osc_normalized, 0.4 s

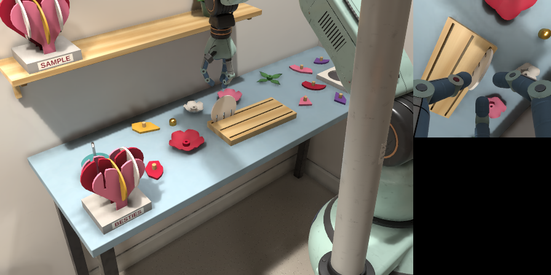R 580 -99 938, -1 0 -100, 100 -5 -1, 30, tips 0 -23 147, 20 12 147, -20 12 147. Base. Camera -262 655 1545, 62 -52 -59, -64 -77 1

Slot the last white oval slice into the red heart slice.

[0.054, -0.169, -0.261, 0.003, 0.008, -0.031, 0.57, 0.000, 0.000, 0.000, 0.000, 0.000, 0.000, 0.000, 0.000, 0.000, 0.000, 0.000, 0.000]
